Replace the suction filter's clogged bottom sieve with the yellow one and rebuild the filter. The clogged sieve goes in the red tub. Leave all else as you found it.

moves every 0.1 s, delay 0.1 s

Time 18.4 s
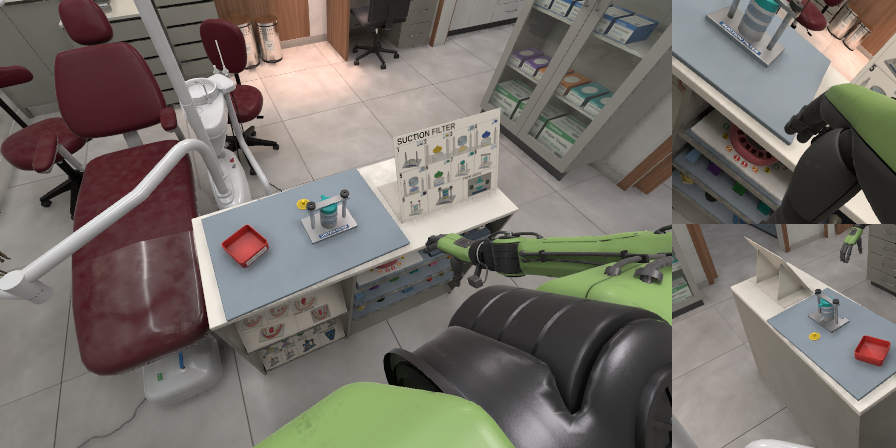C554 R573677344500600500449500586096t515488623i521606624m504606625r487607622e613571287

hold
B503500495
B511500481
B521499463
B529499448
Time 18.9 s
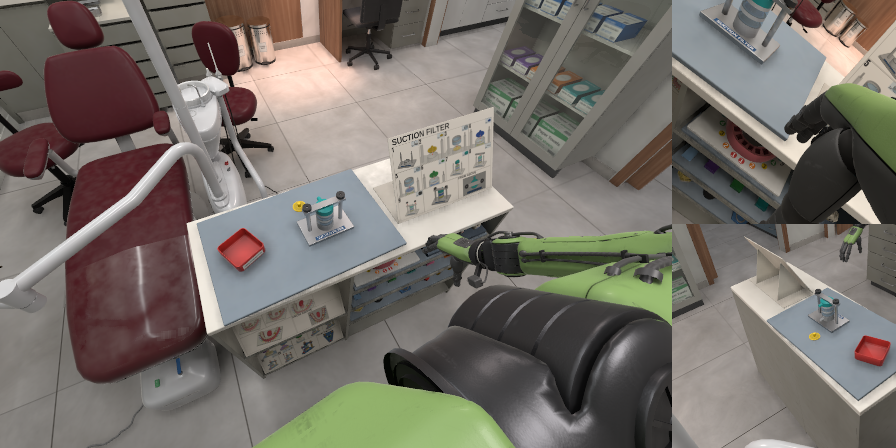C554 R573677344500600500449500586096t515488623i521606624m504606625r487607622e613572288

R500501502 B534498441
B536498438
B533498444
B526499456
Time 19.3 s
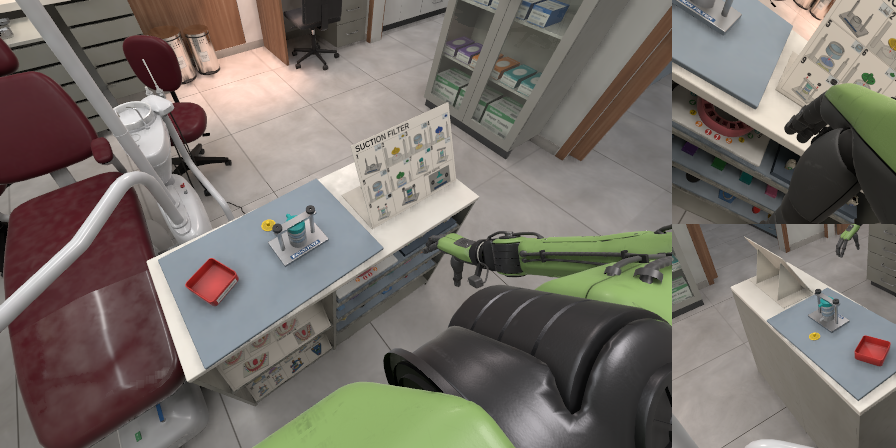C554 R573677344500600500449500586096t515488623i521606624m504606625r487607622e613571287

B516499472
hold
R499499498 B501500507
B500500524
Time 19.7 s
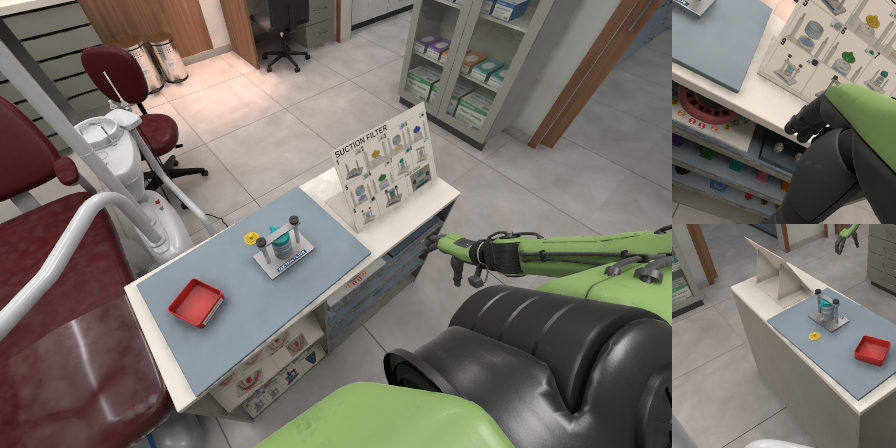C554 R573677344500600500449500586096t515488623i521606624m504606625r487607622e613572287

B500500538
R498500502 B499500549
R498499502 B500500559
R499499500 B500500567
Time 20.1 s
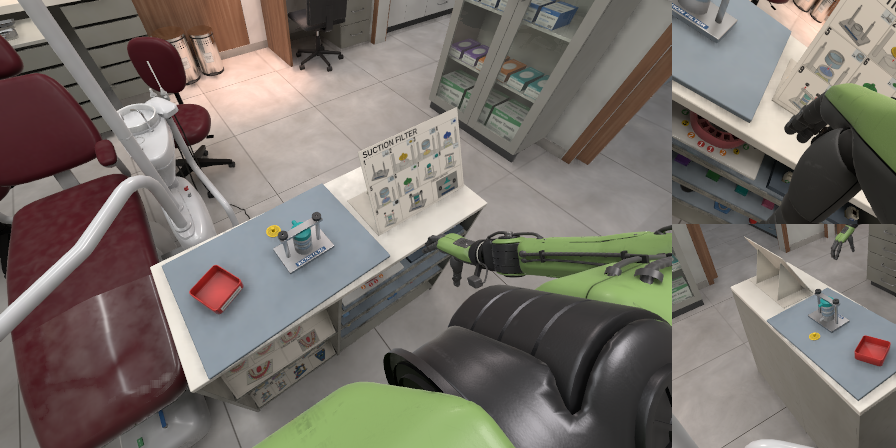C554 R573677344500600500449500586096t515488623i521606624m504606625r487607622e614572284

B500500571
B500500572
B500500570
B500500566
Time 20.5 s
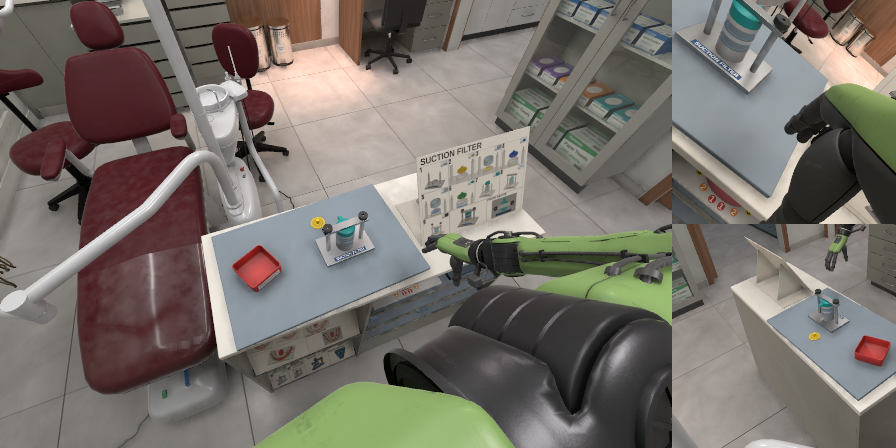C554 R573677344500600500449500586096t515488623i521606624m504606625r487607622e613571287

B500500558
B500500547
B500500535
B500500521
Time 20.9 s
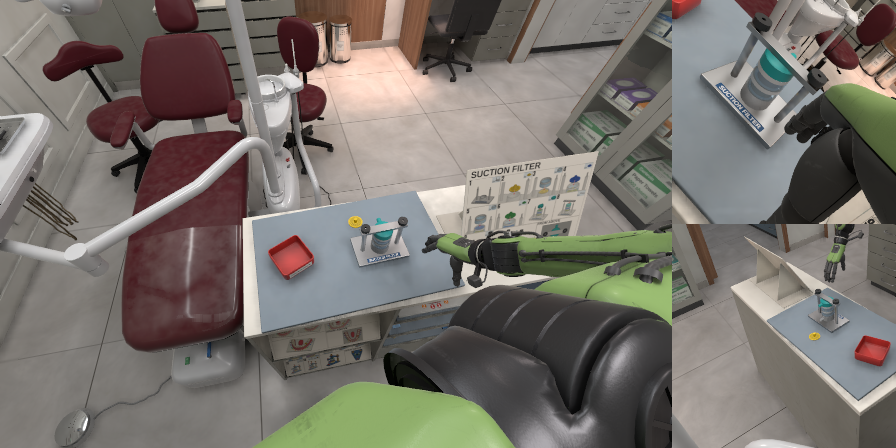C554 R573677344500600500449500586096t515488623i521606624m504606625r487607622e613571287

R501500499
hold
hold
R500500500
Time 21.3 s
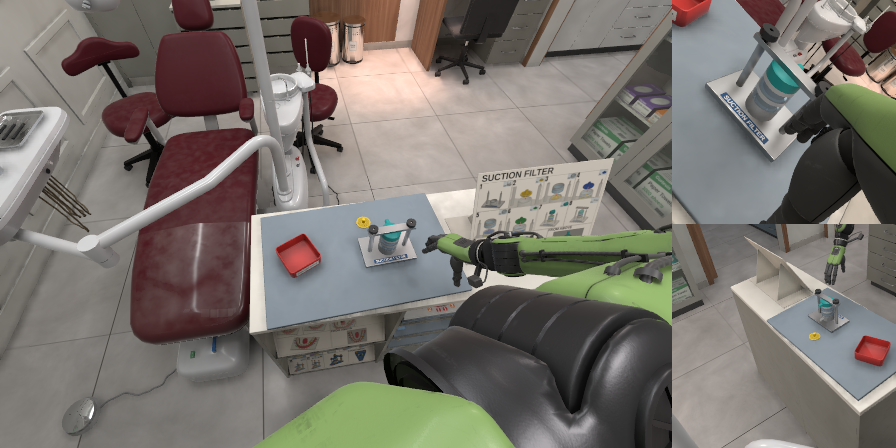C554 R573677344500600500449500586096t515488623i521606624m504606625r487607622e613571287

hold
hold
hold
Rr500497501
Ri501500500m501500500r500476499
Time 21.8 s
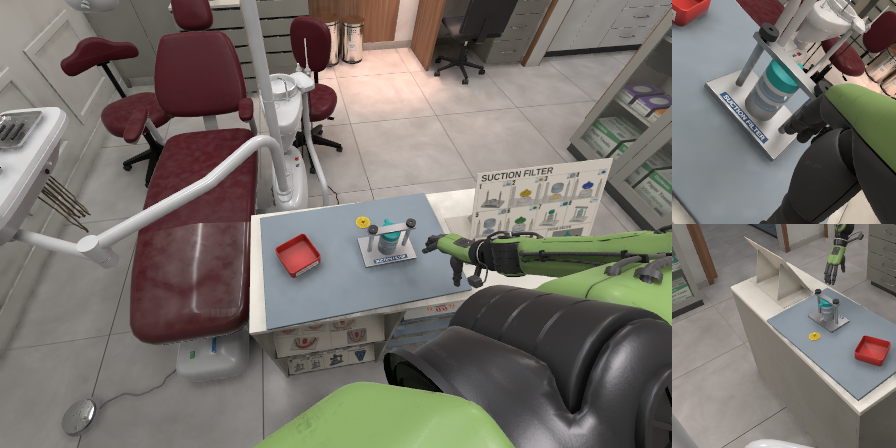C554 R573677344500600500449500586096t515488623i521606624m504606625r487607622e613571287

Ri502500500m502500500r501442481
Rr502440455
Ri502500500r503462449
hold
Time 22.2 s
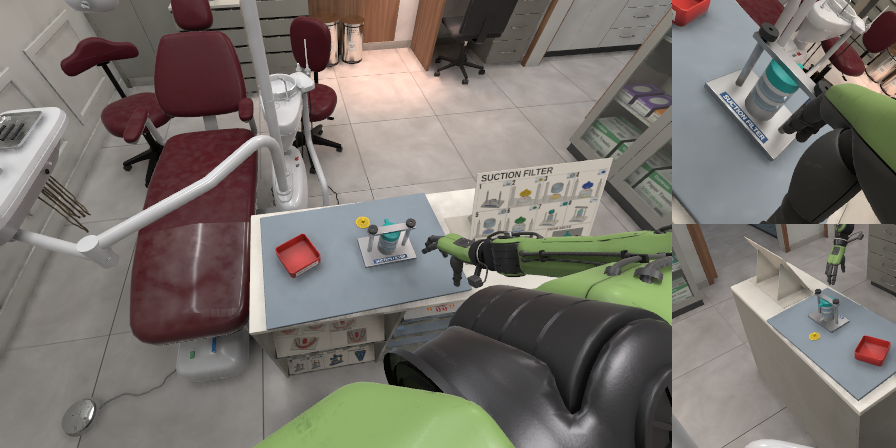C554 R573677344500600500449500586096t515488623i523605624m506606625r489544591e613571287

Rr501499488
Rr500500494
R498497503500499500500t500505501i500491501m500494500
R494490512501496502500t500512501i500485501m500488500
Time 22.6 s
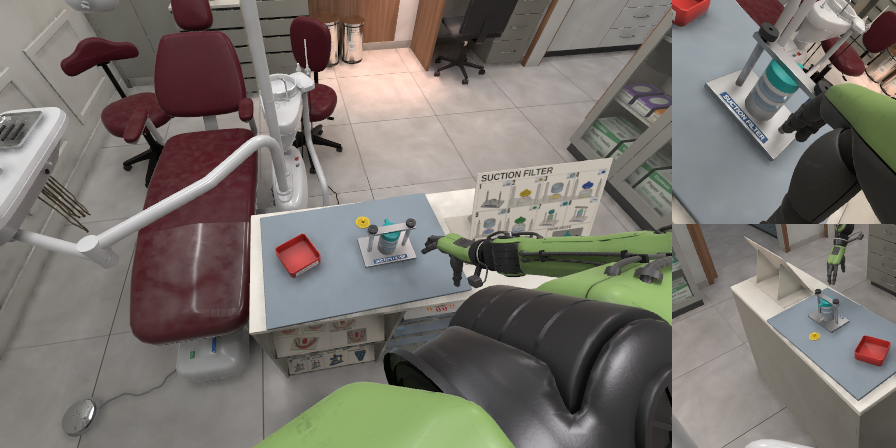C554 R573677344500600500449500586096t515488623i524605624m506606625r490540569e613571287

R488482522501493503500i500486500m500488500
R484474529501490504500t500513500i500489500m500488500
R480470531500488504500t500513500i500488500m500488500
R478468530500488504500t500514500i500487500m500488500
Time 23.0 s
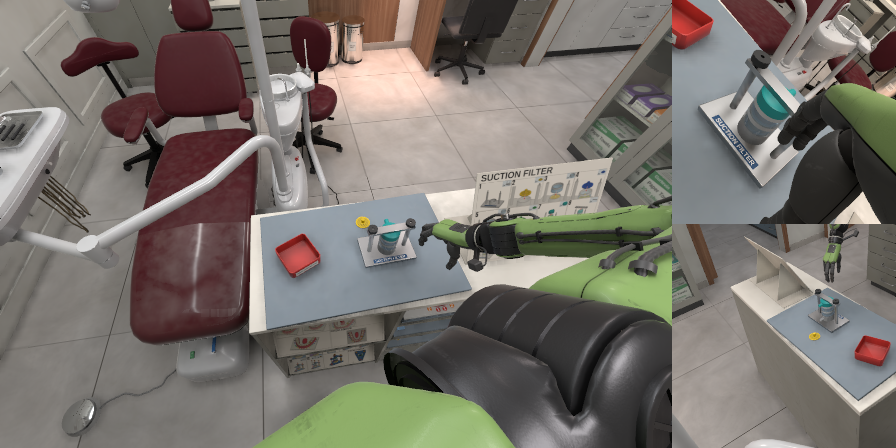C554 R568669353496600501440497580075t515501624i524589625m506593625r490540566e611565296

R477467528500488504500t500513500i500488500m500488500
R476465525499488503500t500511500i500495500m501488500
R476464522498488502500t500508500i500496500m501495500
R474463520497487502500t500502500m500495500
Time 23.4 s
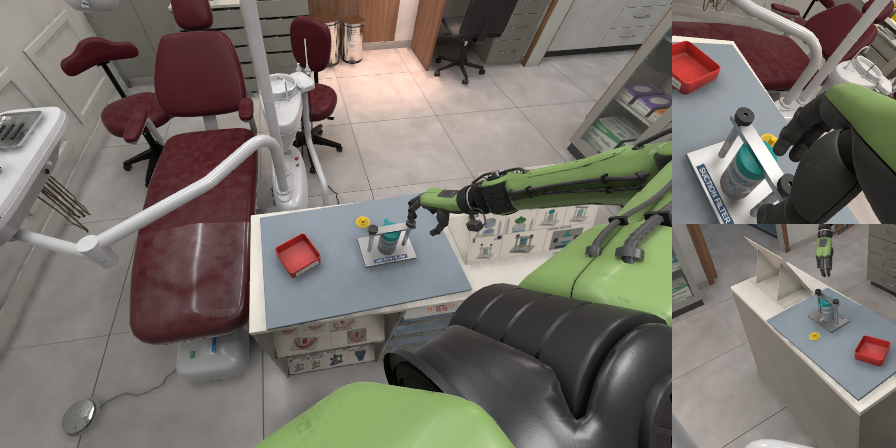C554 R556653366490600498425494566042t515518624i524575625m506576625r490540566e601550312

R473463518497487501500t500502500
R473462515496487500500t500505499i500496499m500495499
R472461512495487499500t500499500i500499500m500499500
R471461510495488498500t500500501
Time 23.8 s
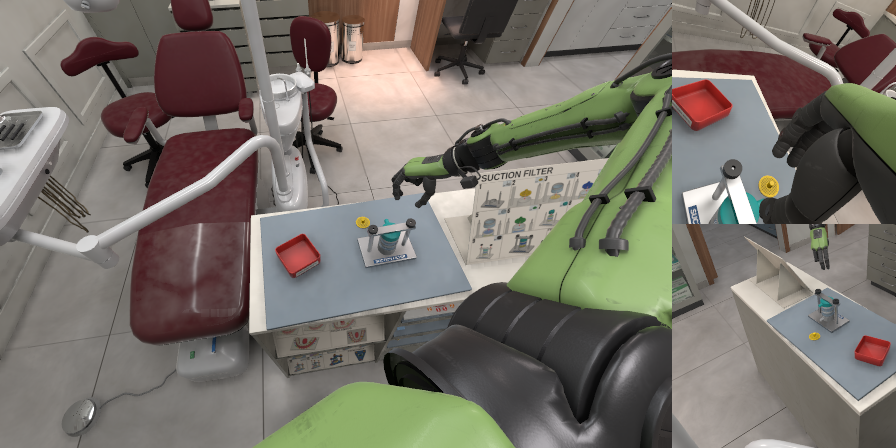C554 R546638373490599492415496552036t515521624i524572625m506572625r490540566e593540320

R472462507495489498500t500499500
R476466504495490498500
R481473501496492498500
R490486500498496499500
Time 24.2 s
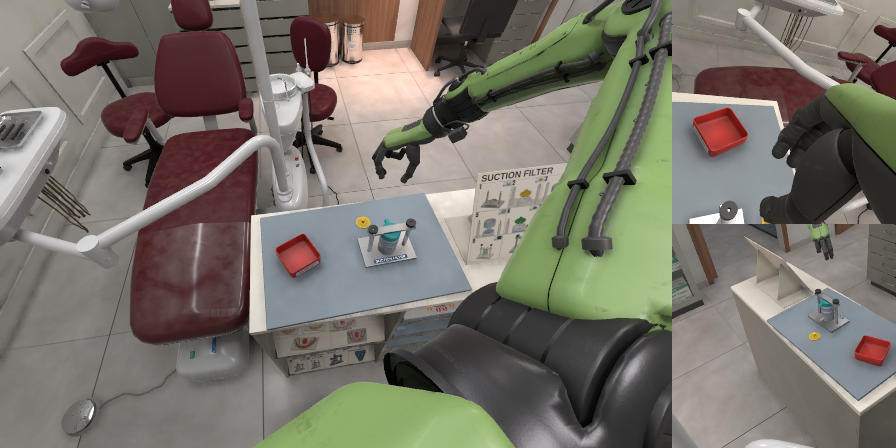C554 R535622376496598483407502537036t515521624i524572625m506572625r490540566e580527327

R498496500
hold
R501500500500500500500
R498501498
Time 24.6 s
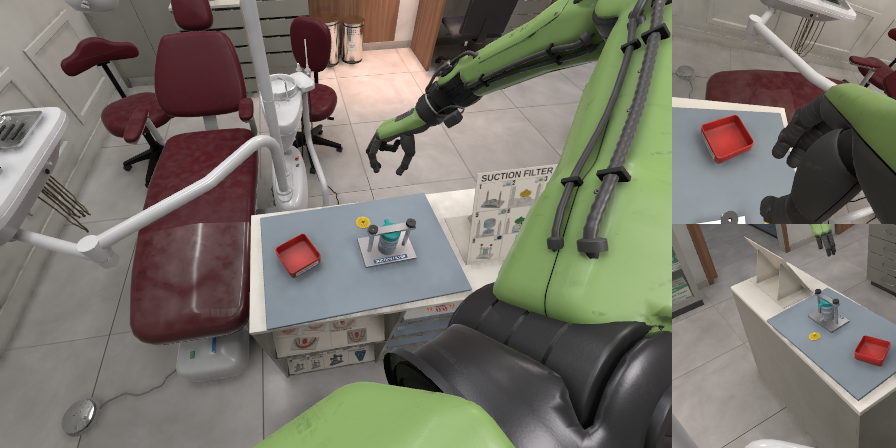C554 R532618376497598481406504533036t515522624i524572625m506572625r490540566e577525328

R492503493
R489504490
R493502494500500500500
hold
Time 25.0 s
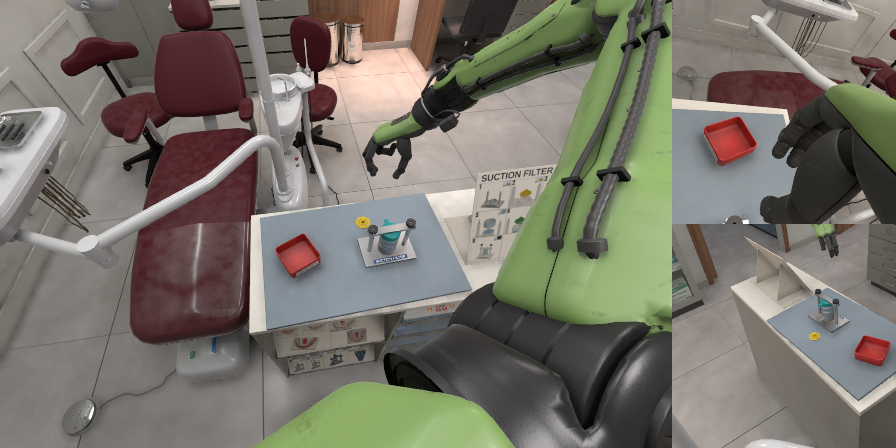C554 R529620373498598481406504533036t515522624i524572625m506572625r490540566e577524328

hold
hold
R500502500
R500506499e500506500
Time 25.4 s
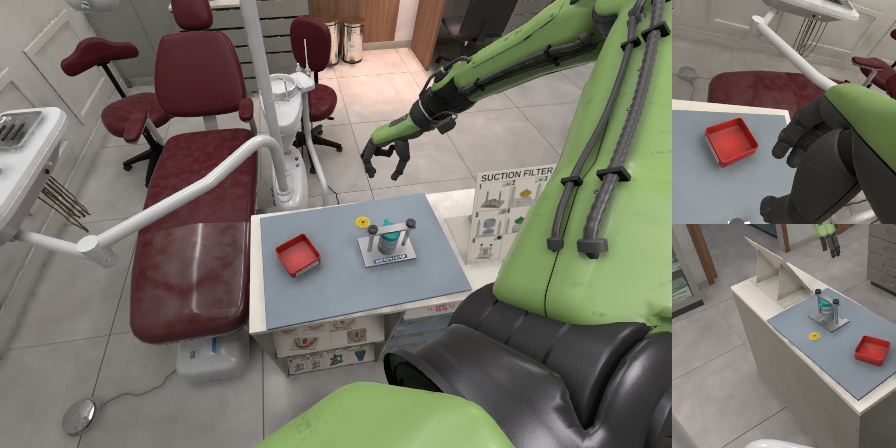C554 R529620373498598481406504533036t515522624i524572625m506572625r490540566e576524328

R500511499e500512500
R500517500e499517500
R499522501e499521501
R499526501e499523501
